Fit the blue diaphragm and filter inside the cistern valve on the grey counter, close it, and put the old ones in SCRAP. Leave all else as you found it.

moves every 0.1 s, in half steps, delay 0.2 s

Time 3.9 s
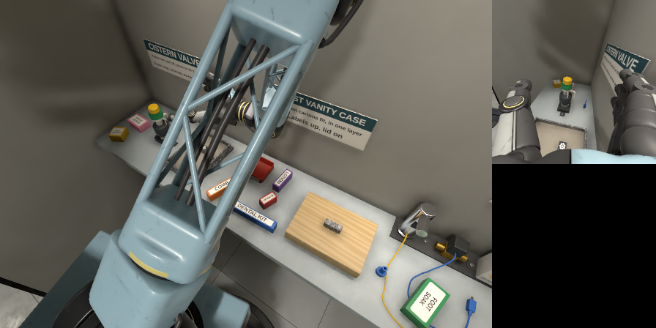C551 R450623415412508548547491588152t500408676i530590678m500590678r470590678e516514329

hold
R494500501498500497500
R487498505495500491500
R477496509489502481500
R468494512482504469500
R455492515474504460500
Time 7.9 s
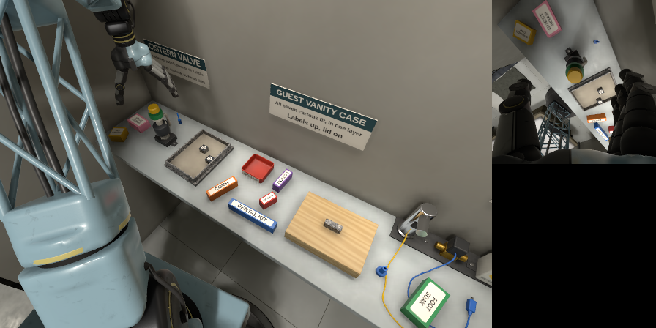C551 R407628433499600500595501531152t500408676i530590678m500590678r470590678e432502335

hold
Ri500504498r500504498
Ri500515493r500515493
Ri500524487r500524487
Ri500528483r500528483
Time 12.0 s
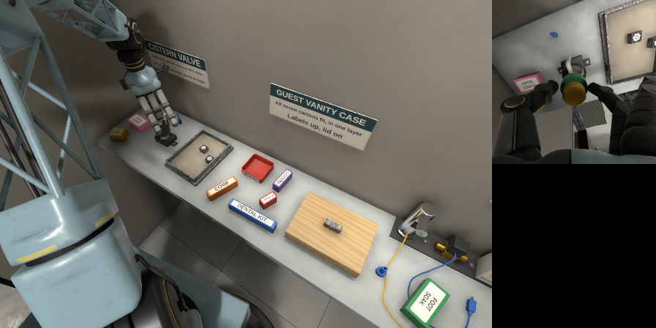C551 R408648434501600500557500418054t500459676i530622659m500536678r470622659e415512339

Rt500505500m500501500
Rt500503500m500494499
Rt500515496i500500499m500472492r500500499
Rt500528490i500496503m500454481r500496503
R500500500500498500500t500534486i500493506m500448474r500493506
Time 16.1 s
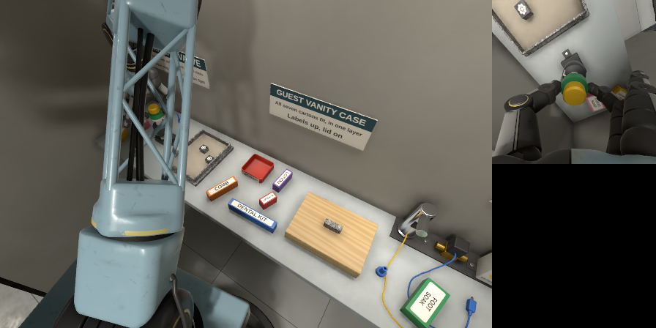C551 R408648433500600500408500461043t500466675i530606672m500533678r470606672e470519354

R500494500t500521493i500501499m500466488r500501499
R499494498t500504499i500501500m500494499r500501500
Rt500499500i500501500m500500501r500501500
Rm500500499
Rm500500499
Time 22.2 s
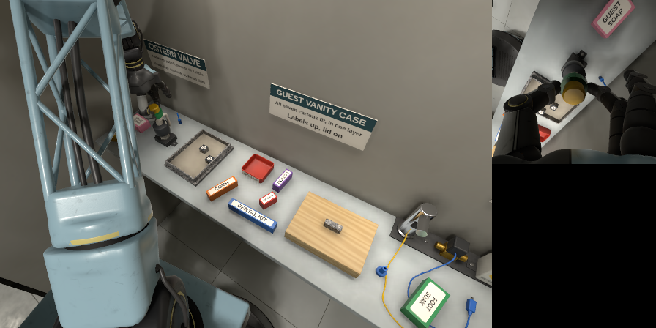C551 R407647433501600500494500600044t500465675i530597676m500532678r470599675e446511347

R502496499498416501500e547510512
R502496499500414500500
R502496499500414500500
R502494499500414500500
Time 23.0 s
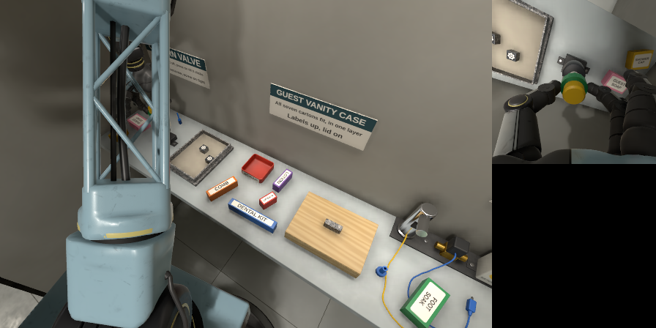C551 R407647433500600501402500519044t500465675i530597676m500532678r470599675e463515352

R502494499500442500500
R502494499500466500500
hold
hold
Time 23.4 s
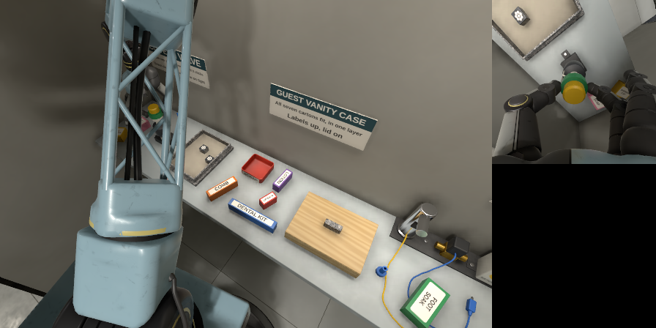C551 R407647433500600500406500466044t500465675i530597676m500533678r470599675e469518354

R502498499500500500500
hold
hold
hold
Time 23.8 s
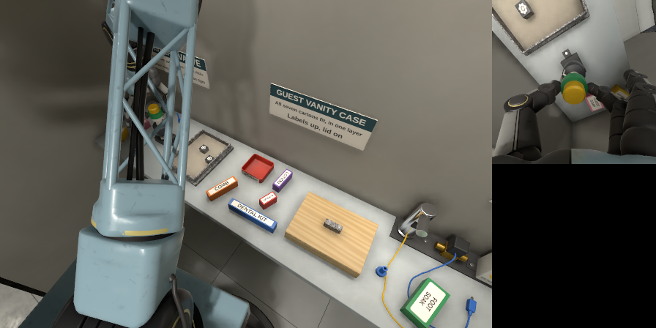C551 R407647433499600500408499460044t500465675i530597676m500533678r470599675e470519354

R500500500500500500500
hold
R502498499
hold
Rt500518495i500499500m500471490r500499500
Rt500509498m500486496
R500496500501502497500t500499500i500501500m500499500r500501500
R500494500i500501500m500501500r500501500
Rt500499500
hold
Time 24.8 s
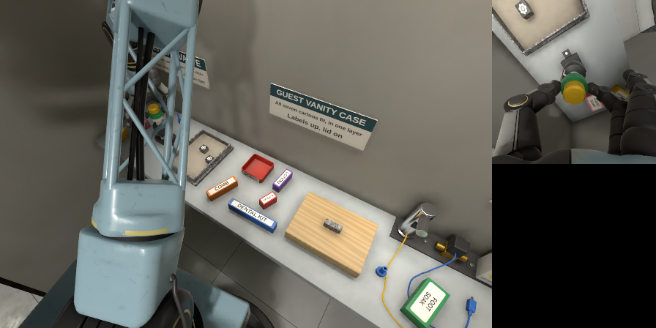C551 R407647433500600500408500461045t500465675i530596676m500534678r470598675e470519354

Rt500499500m500501500
R499500498500510500500t500494500i500503498m500505500r500503498
R499500498500524500500t500492500i500515491m500507500r500513492
R500500500500540500500t500494500i500517490m500505500r500519487
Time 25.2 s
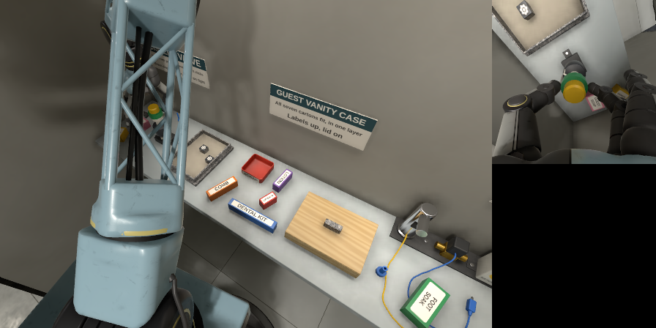C551 R407646433500600500408500461049t500464676i530597676m500535678r470599675e469519354

R500498500500554500500t500497500i500516490m500502500r500519487
R502498499500568500500i500515489r500514490
R499500498500578500500i500511491r500508493
R500500500500584500500
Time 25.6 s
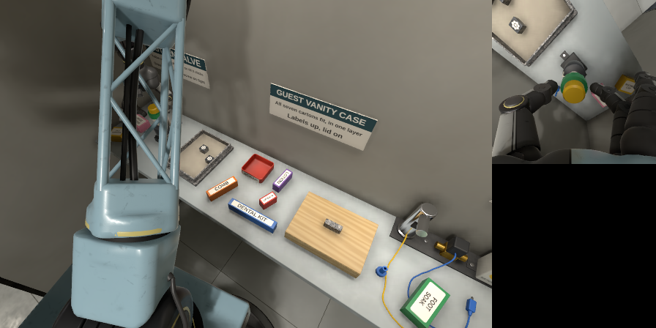C551 R407646433500600500401500489060t500457676i530613667m500541678r470616664e466517353

R500498500500586500500r500503497
R502498499500586500500i500502498
R502500499500584500500r500505496
R500500500500584500500r500505496
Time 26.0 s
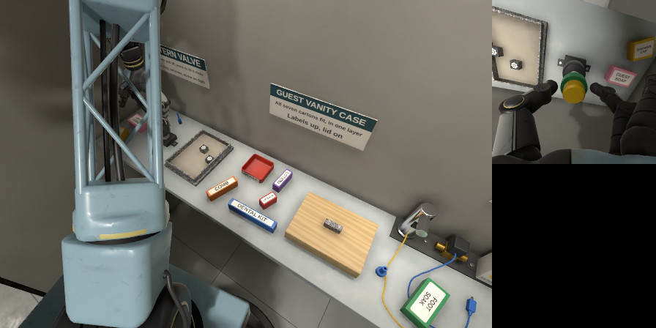C551 R407646433500600500413500549060t500457676i530623658m500541678r470620662e458513350

R500500500500584500500
R500500500500586500500
R500500500500586500500
R500498500500584500500
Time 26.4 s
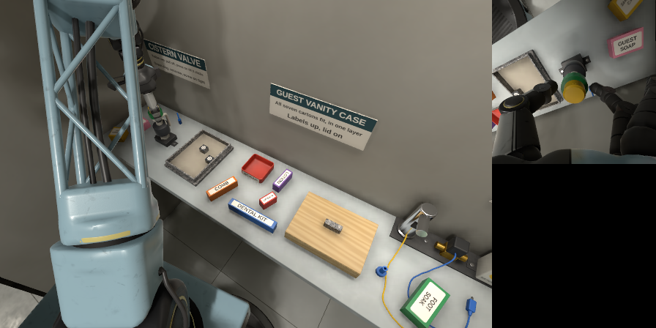C551 R408646433500600500460500592060t500457676i530624657m500541678r470624658e450511348

R502498499502584499500e472494491
R502500499502586499500
R500502500500586500500
R498500501500584500500
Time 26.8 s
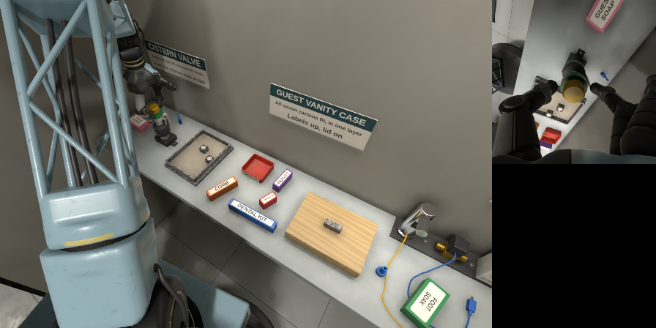C551 R408646433500600500525500597060t500457676i530624657m500541678r470623658e443510346

R500500500500584500500
R502500499500584500500
R502500499500586500500
R500500500500586500500
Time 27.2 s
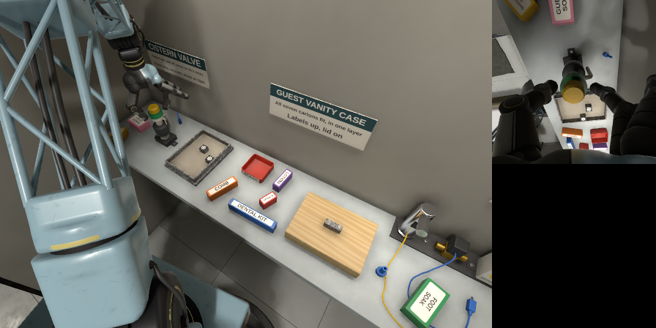C551 R408646433500600500578500562060t500457676i530624657m500541678r470623658e435509344

R500500500499584498500
R500500500499584498500
R500500500500584500500
R501500497500586500500
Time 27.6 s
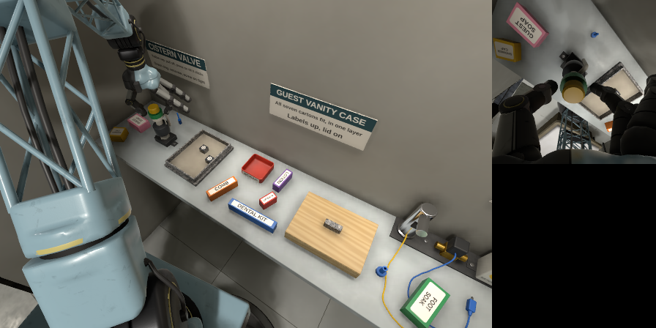C551 R408646433500600500600500501060t500457676i530624657m500541678r470623658e428509342

R502500499500586500500m500499500r500501499
R500500500499576498500t500504500m500496500
R500500500499564498500t500505500m500495500
R500500500500542500500m500495500r500502498
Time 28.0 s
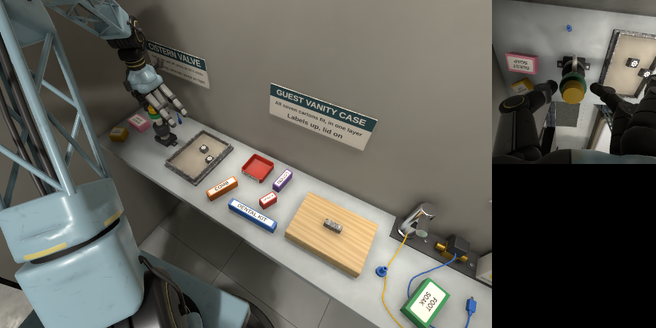C551 R408646433499600500580500440060t500457676i530624657m500541678r470623658e420510340

R502500499500518500500t500505500m500494500
Rt500505500m500494500
Rt500500501m500494500
R500500500500490500500t500501500m500498499
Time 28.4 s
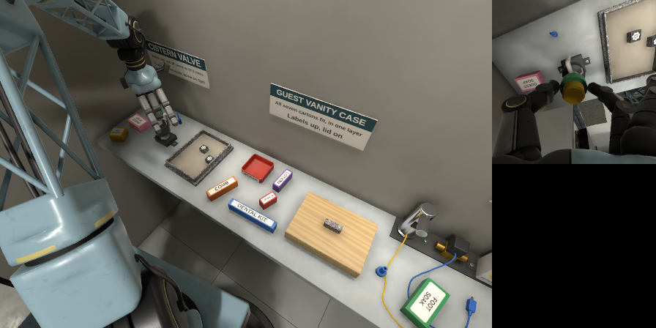C551 R408646433499600500556500417050t500462676i530624657m500535678r470622659e416511339

R500500500500476500500t500508498i500497503m500487496r500500499
R500498500500460500500t500516495i500493506m500477492r500497503
R500498500500444500500t500520494i500493506m500471490r500493505
R500498500500432500500i500492506r500493505
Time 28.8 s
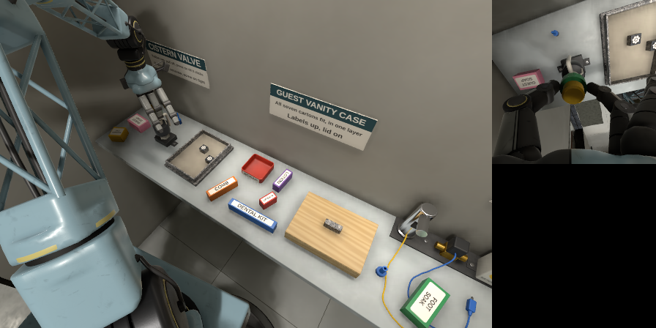C551 R408646433500600499563500422047t500462676i530624657m500532678r470621660e416511339

R500496500501422502500t500519495i500492506m500471490r500492506
R500496500501416502500i500492506r500492505
R500496500501414502500i500492505r500492505
R499496498500414500500i500492505r500493504
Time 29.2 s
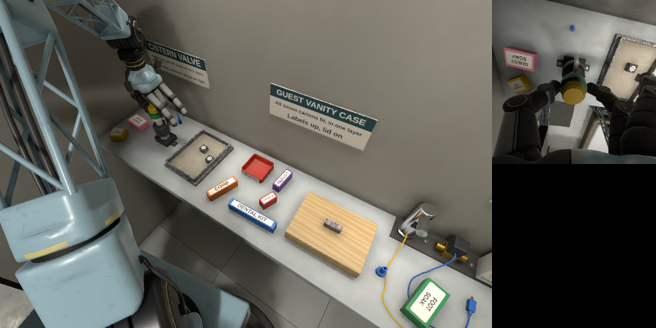C551 R408647433500600499592500462044t500464675i530615665m500531678r470613666e422510341

R501496497500414500500t500519495i500492505r500492504
R501496497501414502500i500492505r500493504
R501496497501416502500i500492504r500494503e545496508
R501496497500416500500i500495502r500495502
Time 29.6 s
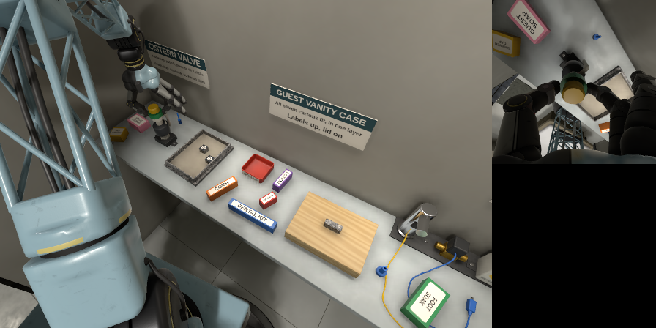C551 R408647433501600500597499526044t500464675i530605671m500532678r470604672e429509342

R501496497498414501500
R501496497498414501500i500496501r500497501
R501496497498414501500
R501494497500414500500
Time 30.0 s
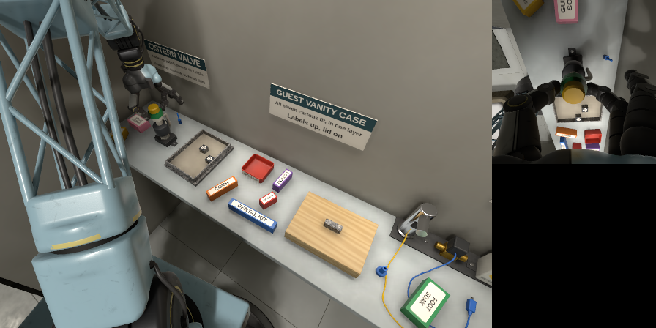C551 R408647433501600500561499579044t500465675i530598675m500532678r470596675e438509344

R501494497500416500500
R502494496498416501500
R502494496498414501500
R502494499498414501500
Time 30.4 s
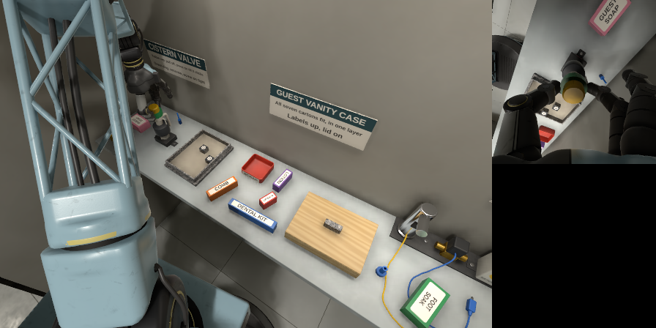C551 R407646433501600501500499600044t500465675i530594676m500532678r470595676e445510346

R502494499500416500500
R502494499500416500500
R503494498500414500500
R502494499500414500500e544514511
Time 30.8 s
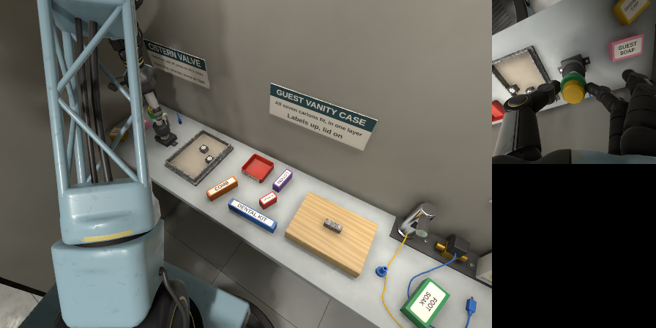C551 R407646433500600501439500580044t500465676i530594676m500532678r470595676e453512349

R502494499500414500500
R502494499497414499500
R499498498497416499500
R499498498500424500500
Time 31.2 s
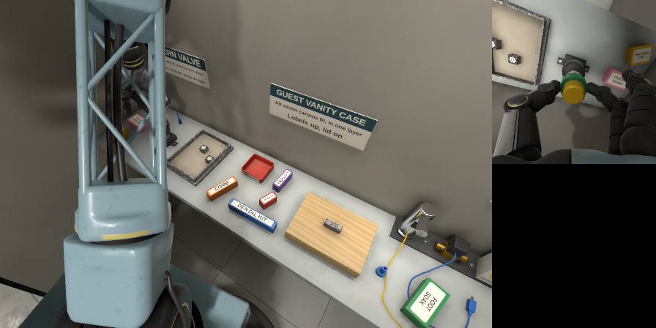C551 R408646433500600501403500526044t500465675i530594676m500532678r470595676e462514351

R502496499500436500500
R500498500500456500500
R500500500
hold
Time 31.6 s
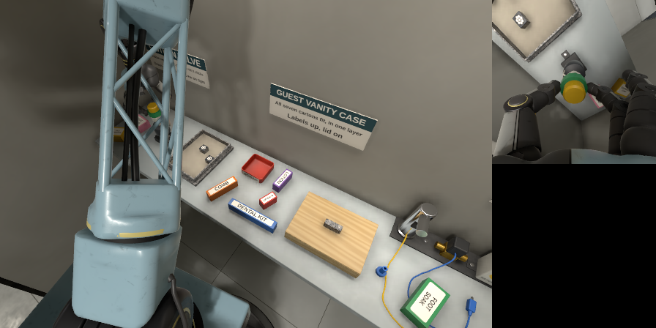C551 R407645433500600500405500469044t500465675i530594676m500532678r470595676e468517353

hold
hold
hold
R500498500
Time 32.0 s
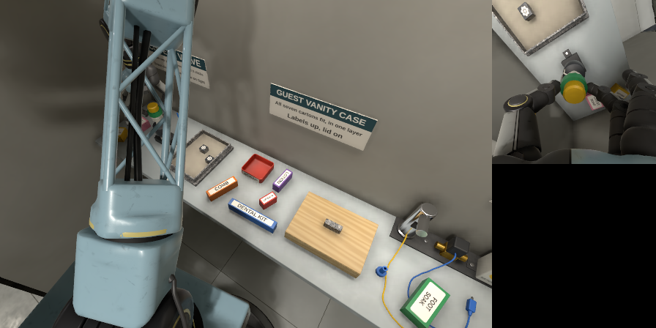C551 R407645433500600500408500462044t500465675i530594676m500532678r470595676e469518353

R500496500
R500488500
R500476500
R500464500
R501462497500502500500
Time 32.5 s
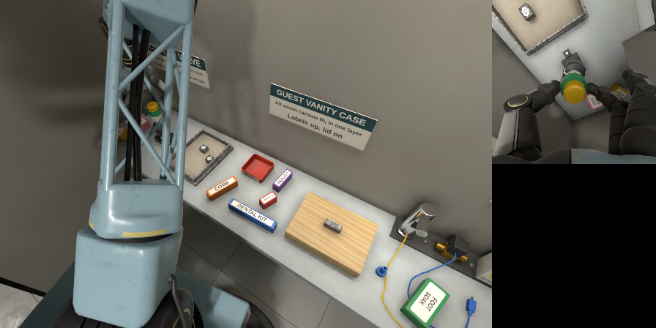C551 R407643433500600500408500462044t500465675i530594676m500532678r470595676e469517353

R497474488500510500500
R492492479500522500500
R487514470500540500500
R484534461500552500500
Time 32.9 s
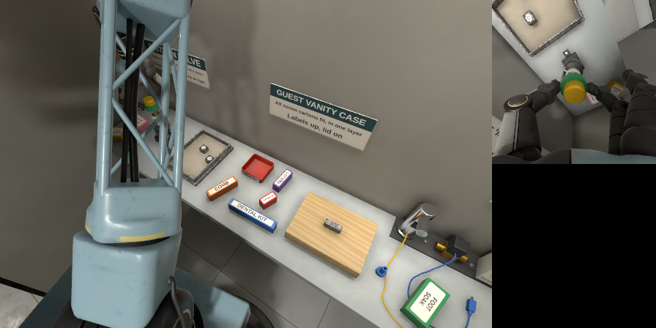C551 R407637431500600501406500467044t500465675i530594676m500532678r470595676e469514350

R480548451500560500500
R478558448498564501500
R478564448498564501500
R479566449500562500500
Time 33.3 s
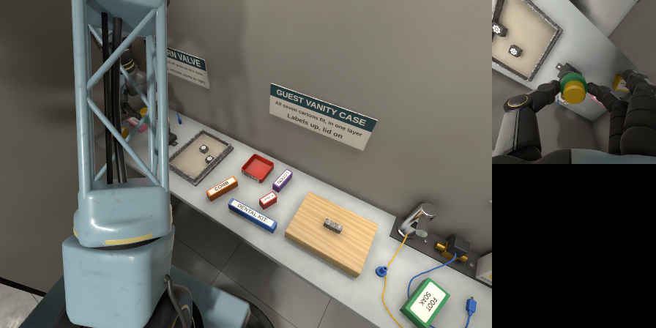C551 R403645422500600500400500507044t500465675i530594676m500532678r470595676e462510347

R479568449500560500500e455502503
R480570451500556500500e456508508
R485570460500544500500
R486568469500530500500
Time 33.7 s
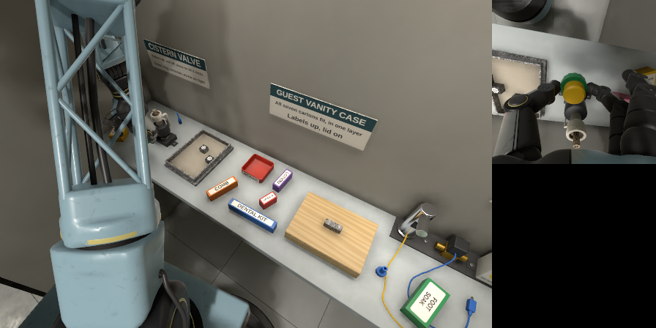C551 R399660411500600500414500552044t500465675i530594676m500532678r470595676e452510347

R493562483500514500500
R499556494500504500500
R501540497
R502526499
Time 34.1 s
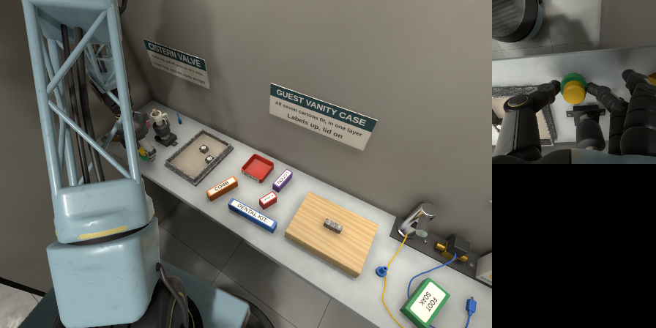C551 R396675406500600500426500567044t500465675i530594676m500532678r470595676e444514350

R500512500
hold
hold
hold
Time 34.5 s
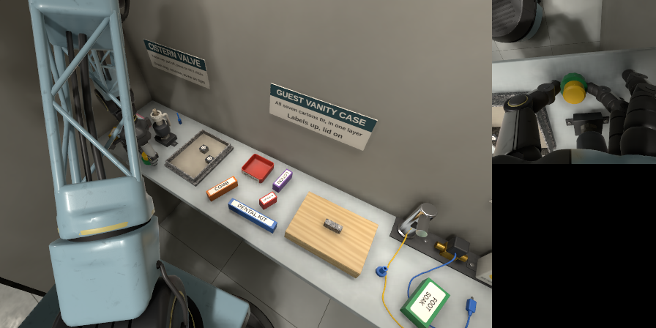C551 R396680406500600500426500567044t500465675i530594676m500532678r470595676e442518353

hold
R500500500
R500502500
hold
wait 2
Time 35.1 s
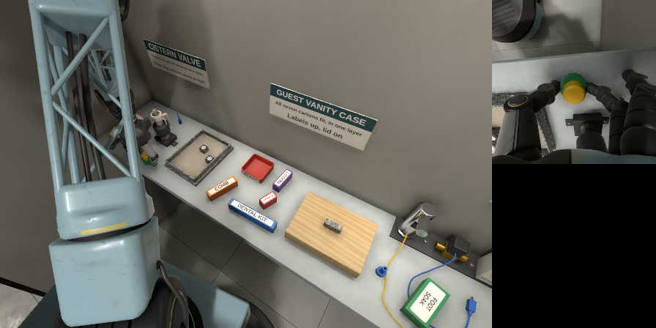C551 R396680406500600500426500567044t500465675i530594676m500532678r470595676e442518353

hold
R502502499
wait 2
R500500500t500510498m500485496
R500498500t500501500m500499500
Rt500499500m500501500
R500498500
Rt500499500
Rt500499500i500502499m500501500r500502499
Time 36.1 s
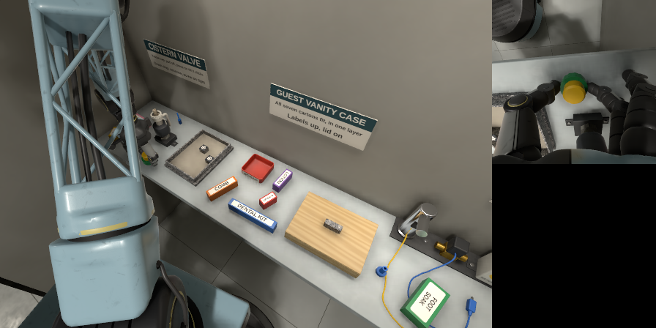C551 R396680406500600500426500567048t500463676i530594676m500534678r470595676e442518353

Rt500495500i500506498m500505500r500505497
Rt500493500i500517491m500507500r500515492
Rt500494500i500520489r500517490
Rt500497500i500519488m500503500r500520487
R500490500i500514490r500515489
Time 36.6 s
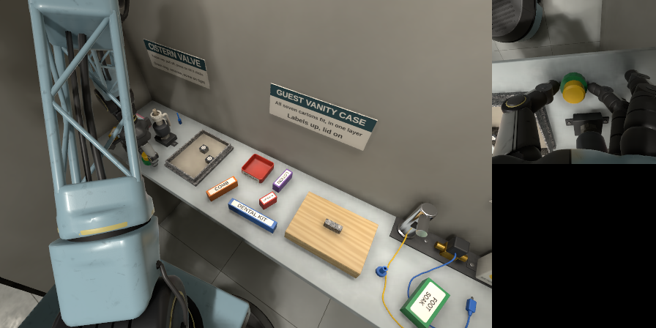C551 R396680406500600500426500567055t500460676i530601673m500538678r470601673e442518353

R500472500i500509493
R502446499i500506495r500506495
R503420501
R504404507
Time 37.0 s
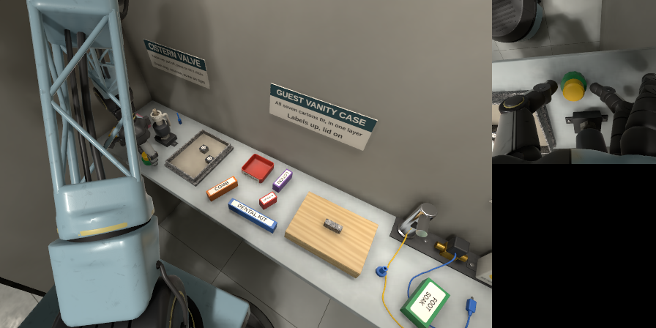C551 R396677406500600500426500567061t500457676i530621660m500541678r470621660e443516352

R504396511
R506408515498504501500t500503500m500496500
R508432514497510502500t500507500m500493500
R508454514492520507500t500510500m500490500
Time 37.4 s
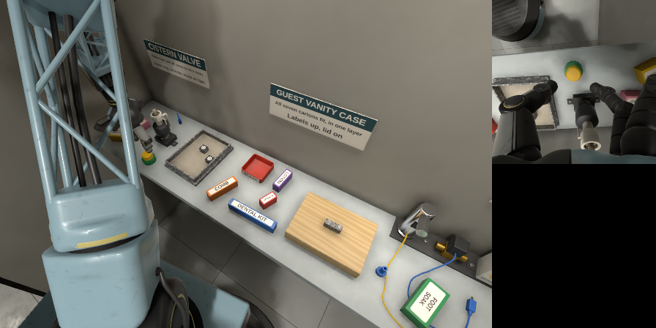C551 R397658407500600501426500567061t500457676i530624658m500541678r470624657e448506343

R509464515490536511500t500512500m500489500
R510466517489548513500t500512500m500488500
R511464519490556518500t500512500m500489500
R512468521490560522500t500503500m500496499
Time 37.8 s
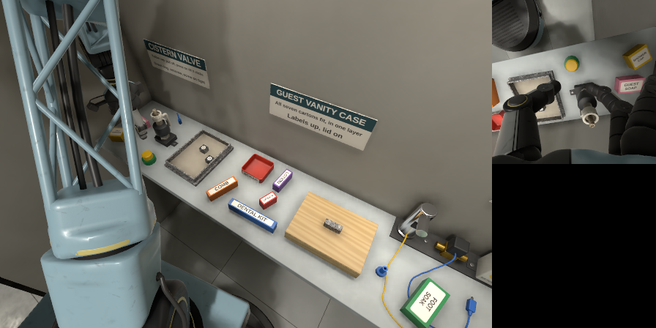C551 R398646410495600497438500578043t500465676i530624657m500532678r470624657e452502339

R517470525493560523500t500509498i500498502m500487496r500496503
R516474528495560524500t500502500i500500499m500498500r500501500
R515478529498560524500t500502500m500498500
R517482529501560525500t500509498i500499501m500490497r500497503
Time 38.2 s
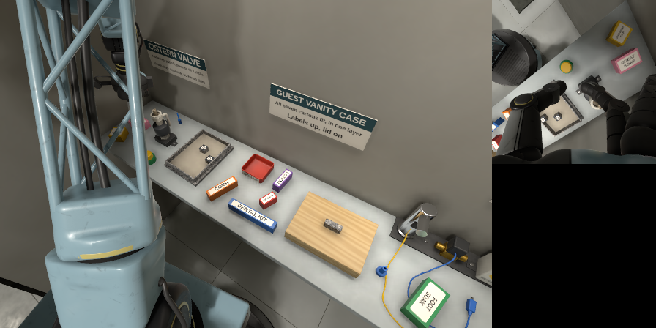C551 R401638415479598495477500597023t500474676i530624658m500521677r470623658e459501337

R517484529504558523500t500499500i500504497m500501500r500500499
R516488528506558522500t500506498i500503498m500492498r500497502
R515494526509560523500t500497501i500504496m500507503r500503497
R513498525512560521500
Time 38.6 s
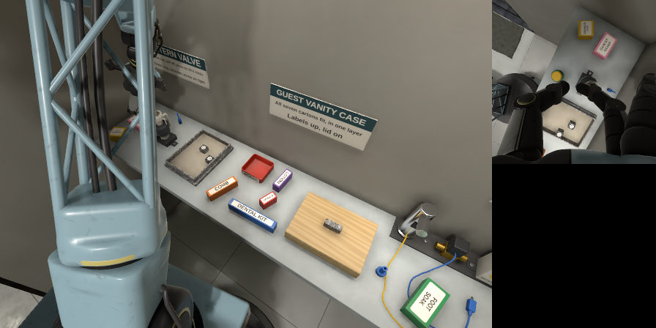C551 R404634422463592509522499597010t500480675i530621661m500513675r470622659e466498333

R511502522514560520500
R507508517516560519500i500501499
R506514515518560515500
R503520510519560512500e508508509
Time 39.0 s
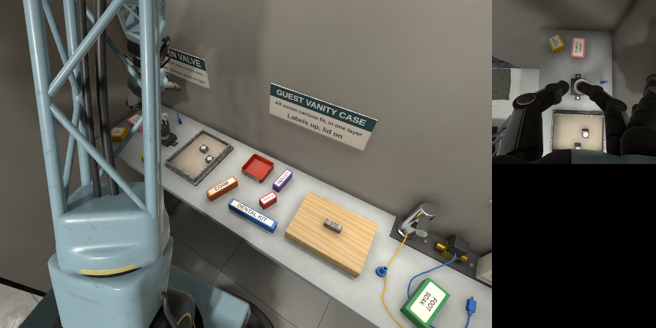C551 R406633428459584534563500577018t500478675i530624657m500519678r470624657e471495328

R499524505521558511500e488512519
R497524502521552508500e472516528
R496522500519544505500e465518530
R497522499513534502500e469520530
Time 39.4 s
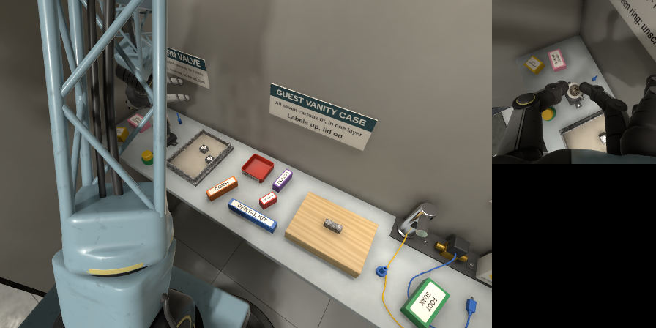C551 R408637431472575561591500542019t500478675i530625657m500520678r470624657e472496330

R497522499507520500500
R497514499504510500500
hold
R497502499
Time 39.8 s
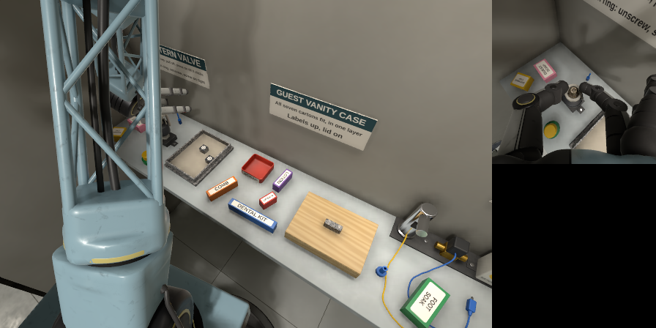C551 R408641432488567573598499517019t500478675i530625657m500520678r470624657e466500336

hold
hold
R499500498t500501501
R499504494
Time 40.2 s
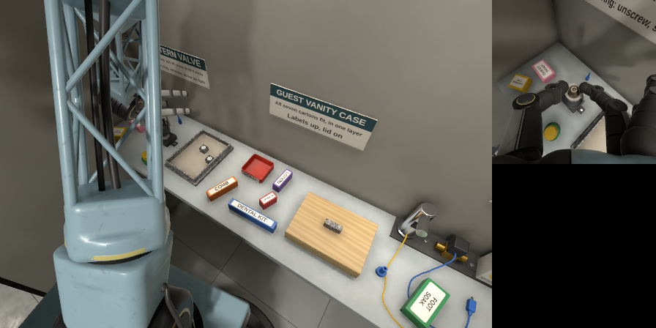C551 R408642432489567574599499516019t500478675i530625657m500520678r470624657e466501337

R499506494t500501500
R501506497
R502508499
R502508499
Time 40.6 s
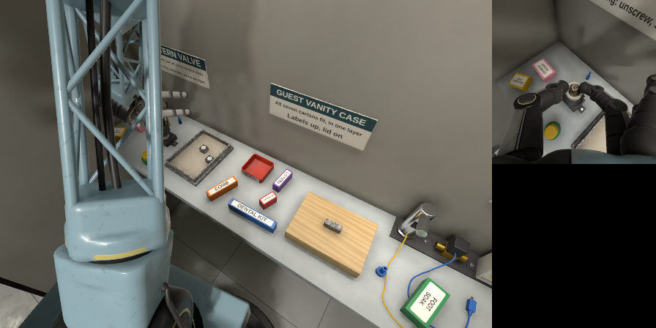C551 R408643431489567574599499516018t500478676i530625657m500520678r470624657e466501337

R500508500
R500506500
R500506500
R500506500
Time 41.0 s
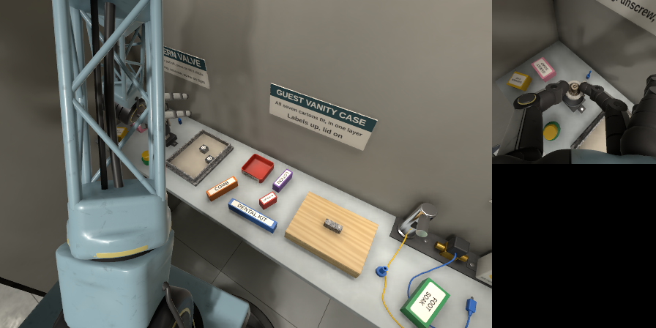C551 R408645431489567574599499516018t500479676i530625657m500520678r470624657e466503339

R499506498
R500506500
R500500500m500499500
hold
